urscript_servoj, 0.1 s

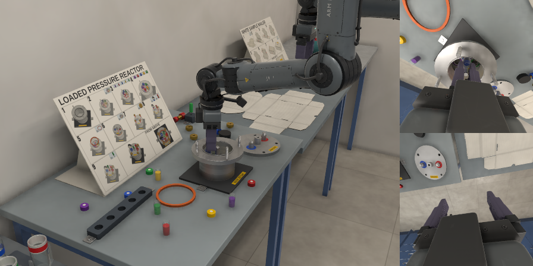R joints -40 12 -7 138 31 -98 -18, 200 -270 1100, 0 0 -100, 0 -100 0, 94. L joints -10 0 -18 89 14 -79 33, 342 146 922, 0 -1 -100, 49 -87 0, 15. Torso joints 726. Base. Camera -163 1183 1510, 42 -80 -43, -88 -47 1
servoj([-0.7001, 0.2066, -0.1268, 2.4148, 0.5464, -1.7134, -0.3114]) # right
rq_move(0) # right
servoj([-0.1816, 0.0038, -0.3076, 1.5561, 0.2380, -1.3775, 0.5794]) # left
rq_move(215) # left
set_torso([0.726])
set_base([0.000, 0.000, 0.0000])

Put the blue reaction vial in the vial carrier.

servoj([-0.1752, -0.0079, -0.2959, 1.5087, 0.2292, -1.3368, 0.5762]) # left
rq_move(230) # left
set_base([0.000, 0.000, 0.0001])
